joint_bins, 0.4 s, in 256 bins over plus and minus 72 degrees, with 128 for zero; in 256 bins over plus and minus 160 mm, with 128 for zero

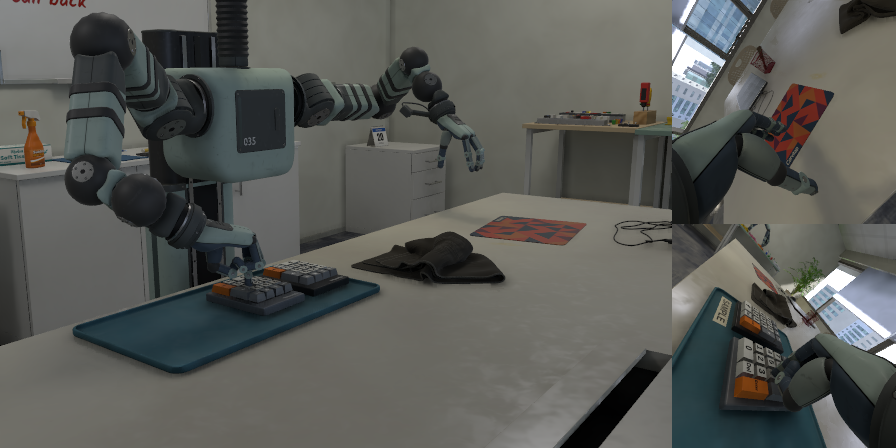R joints 130 47 -26 88 -62 -37 -74, 440 -361 38, 10 31 -94, 48 82 32, 0, tips 18 37 67, 14 41 105, 5 36 62, -8 34 55. L joints 132 98 78 132 83 3 -59, 375 379 128, 1 -1 -100, -100 8 -1, 77, tips 12 6 104, 17 -82 106, 4 -85 105, -11 -85 102. Torso joints 592. Base. Camera 1171 -1070 334, -61 77 -20, 78 62 -1

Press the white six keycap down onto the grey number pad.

137 121 122 137 128 131 129 0 128 128 128 128 128 128 128 128 128 128 128 128 128 129 129 128 129 128 127 243 128 128 128 128 128 128 128 128 128 128 128 128 128 128 128 128
